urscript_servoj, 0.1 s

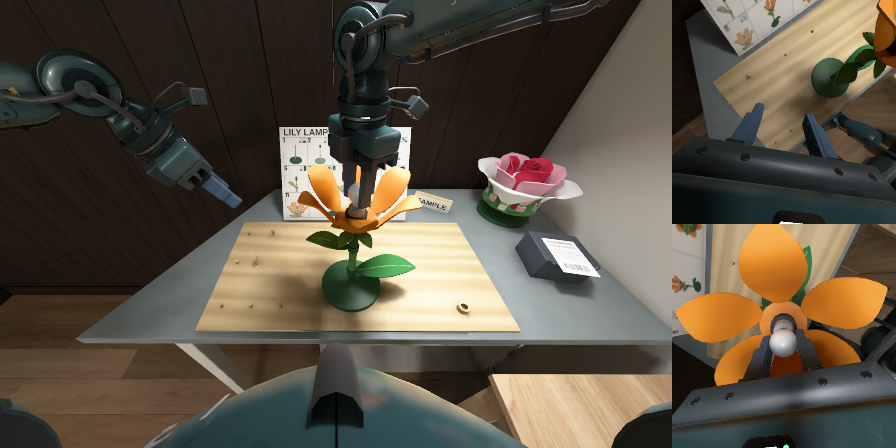R joints 140 9 -129 91 -38 71 112, 437 -36 290, 0 0 -100, -84 -54 0, 33. L joints 131 60 -119 113 -68 62 -3, 462 205 278, 30 -36 -89, -77 -64 0, 55. Torso joints 428. Base. Head 0 42. Camera 113 0 513, 74 0 -67, 0 -100 0
servoj([2.4354, 0.1642, -2.2476, 1.5896, -0.6643, 1.2416, 1.9515]) # right
rq_move(178) # right
servoj([2.2887, 1.0459, -2.0821, 1.9713, -1.1875, 1.0791, -0.0455]) # left
rq_move(127) # left
set_torso([0.428])
set_base([0.000, 0.000, 0.0000])
set_head([0.0015, 0.7325])

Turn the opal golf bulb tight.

servoj([2.4332, 0.1625, -2.2446, 1.5873, -0.6657, 1.2431, 1.9452]) # right
rq_move(153) # right
servoj([2.2887, 1.0470, -2.0824, 1.9715, -1.1875, 1.0790, -0.0463]) # left
set_base([0.000, 0.000, 0.0001])
